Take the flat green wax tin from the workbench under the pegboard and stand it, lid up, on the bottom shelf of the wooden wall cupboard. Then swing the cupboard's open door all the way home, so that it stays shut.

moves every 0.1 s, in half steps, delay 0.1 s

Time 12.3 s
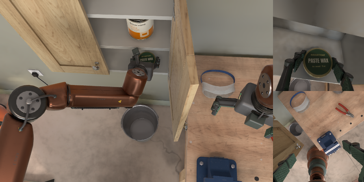C566 R558673297500600500589500454138e569624212 L491740391514567572598500481081e406661311

L501506512
hold
L500500500500500500500
hold
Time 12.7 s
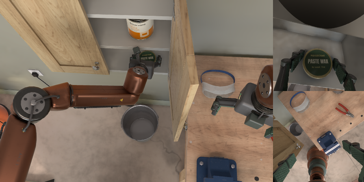C566 R558673297500600500589500454138e569624212 L491741393514567573598500481096e406662311

hold
hold
hold
L496496489e498486499
L495492478e489482499
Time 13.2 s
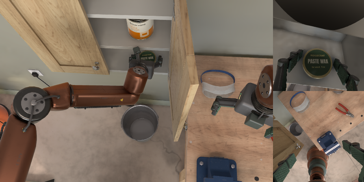C566 R558673297500600500589500454138e569624212 L491741393514567573598500481100e407662310

L490480455e479470501
L486474433
L483462410
L485456393499500502460
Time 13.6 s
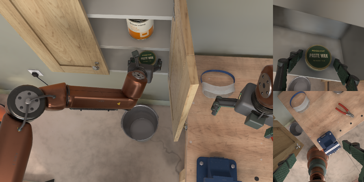C566 R558673297500600500589500454138e569624212 L490738387514567573598500481100e403658311

Re500498500 L494454379497500501460e475452497
L505454374497498501460e489454495
L515460372497498501460e508458493
L522462371497496501460e526468492
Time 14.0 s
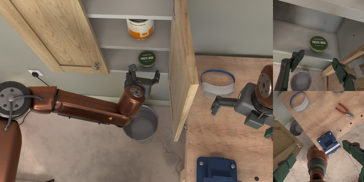C566 R558673297500600500589500454138e569624212 L489730364514567573598499481082e398649310

L525464370497496501460e536466491
L527462371497496501460e545468489
L525462370497498501460e549466486
L525462370499498502460
